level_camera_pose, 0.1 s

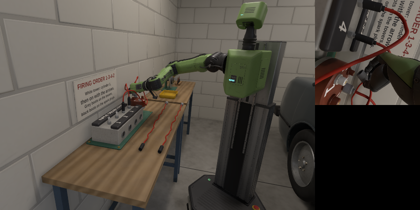R -156 335 1285, -29 36 89, -95 2 -31, 6, tips 14 36 123, 24 61 126, 7 53 126, -10 43 56. Base. Camera 516, 1 32 95, 100 -3 0
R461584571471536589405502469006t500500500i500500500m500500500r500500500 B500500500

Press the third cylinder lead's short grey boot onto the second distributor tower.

R461583571463527589409509460000t502512496i499491497m499493496r500499501
